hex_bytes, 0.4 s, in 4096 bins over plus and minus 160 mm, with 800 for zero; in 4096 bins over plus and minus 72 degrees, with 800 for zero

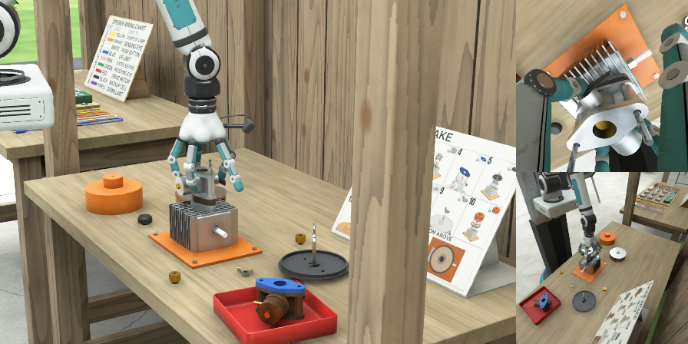R -117 503 1686, 0 100 -1, -85 0 -53, 71, tips 0 -40 146, 95 -31 143, 26 37 147, -26 36 146, -95 -31 143. Base. Camera 1395, 0 28 96, 100 0 0

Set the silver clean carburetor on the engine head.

8037FE80C8008008008FC80073D83B8008008008B289183E74789684182E814833800800800
